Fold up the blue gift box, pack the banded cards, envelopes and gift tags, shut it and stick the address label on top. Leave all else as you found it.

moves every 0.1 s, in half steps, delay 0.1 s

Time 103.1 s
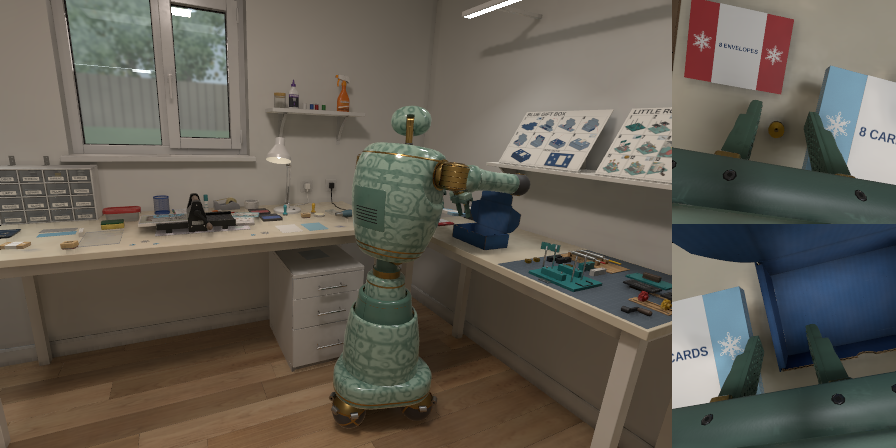C514 R661593679532594511537499407043e688544616 L644593726531594515539503408044e568542760

R540502416501500508500e509514384 L549502392492502503500
R542502416499500508500e500510381 L549500392494502503500
R541502414499500508500e490506380 L549502392494504503500
R541502414 L549500392492504501500
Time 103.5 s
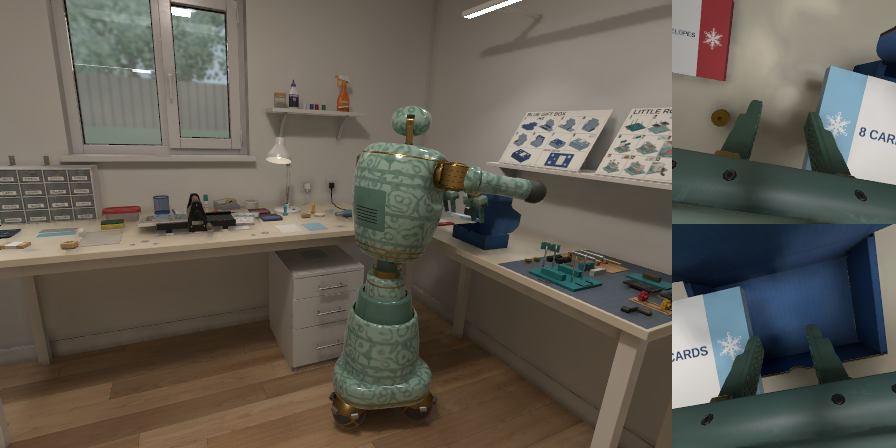C514 R671594660527596509537499407043e691546591 L653595706527595514538503408044e586541749

R540502418499498506500 L546500396492502501500
R533500433499498506500 L539500413494502501500
R521504454 L529502434
R510516481504500500500 L518514462497502494500
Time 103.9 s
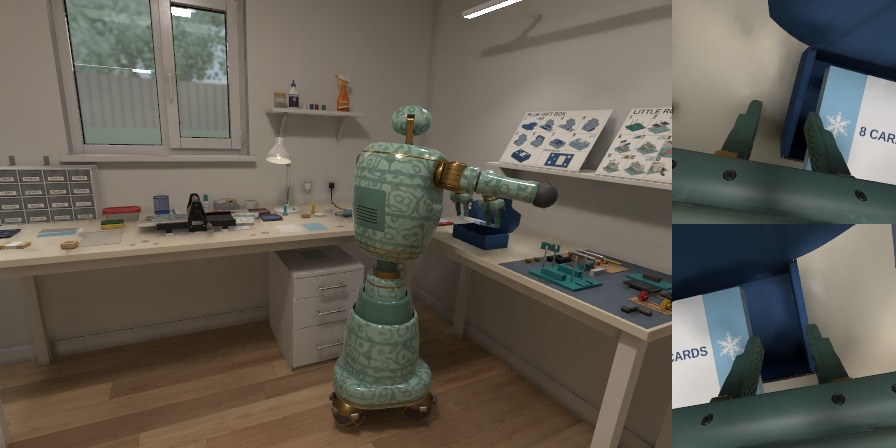C514 R680595642524597508537498407044e686545568 L663595688523596512538502407044e600540735

R504530502507500495500 L512530481499502490500
R501548512507498489500 L509548491500502484500
R501560514510498483500 L509558493502502480500
R497564512512498481500 L505562490504502476500
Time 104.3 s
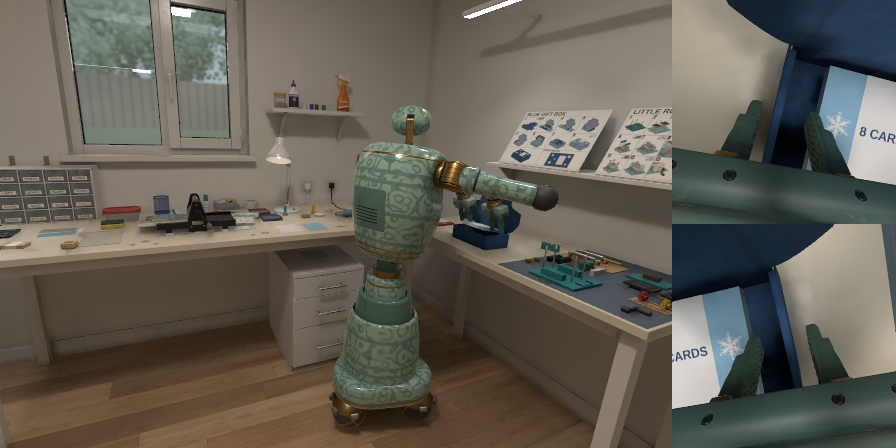C514 R683601639529595510536498407044e683548563 L666602685529595514538502407044e601545732

R495560510512498481500 L503560488504502476500
R491550507510498485500 L501550488502502482500
R491536505 L499536490499502490500
R496518500506498499500 L496516496
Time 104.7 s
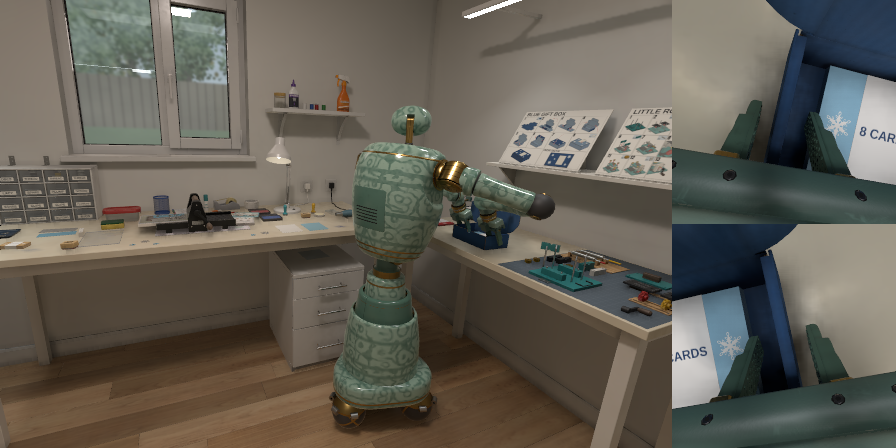C514 R684614639542590514536498407044e681556563 L667615686541589518538502407044e599554732

R499498492504498502500 L494498503
R499470492499498508500 L492468503495502506500
R496444496496498516500 L492440503492500515500
R494418499492500521500 L488412501490500523500
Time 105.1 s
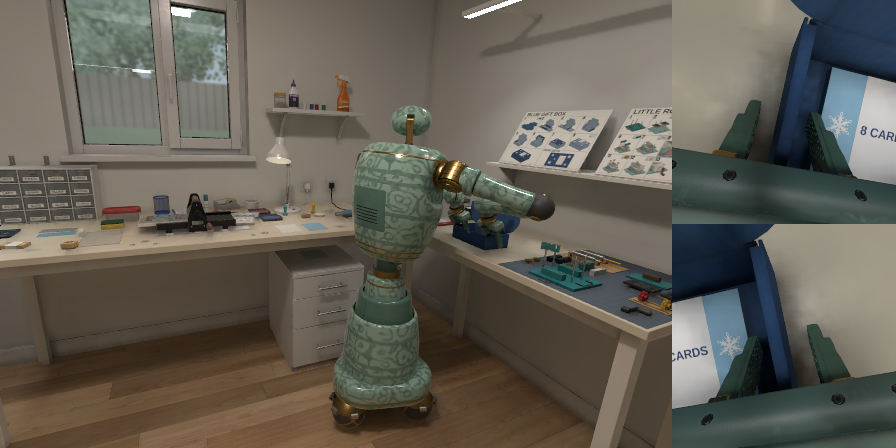C514 R684614638540590516537500407046e680554561 L665614686542589517537500407046e598554733

R489404507489502525500 L481400508489500525500
R476420538492500521500 L468418541492500519500
R465448573494498516500 L456450578495498512500
R458472598 L450478604
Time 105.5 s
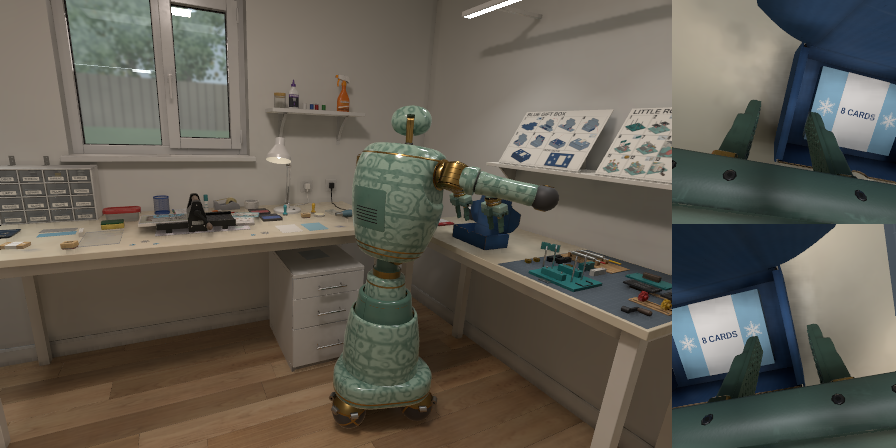C514 R681597641526596511537501407046e684547565 L661596690527596511537500407046e597541738

R455488606498498502500 L449492612500498502500
R456494604 L449496610502498500500
R456496604502498500500 L449496608502496500500
R456496604 L449496610
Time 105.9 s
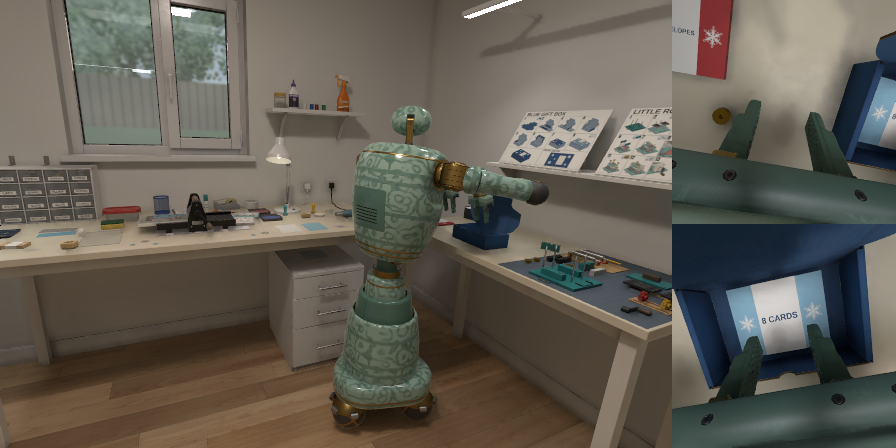C514 R672593662522597509539499408046e690546592 L651593712526596510538500408046e581539753

R456496604502498500500 L449496610500498498500
R458494604 L449496608500498498500
R458496604500496498500e467502609 L449496608502498498500
R458496604e458506604 L451496608
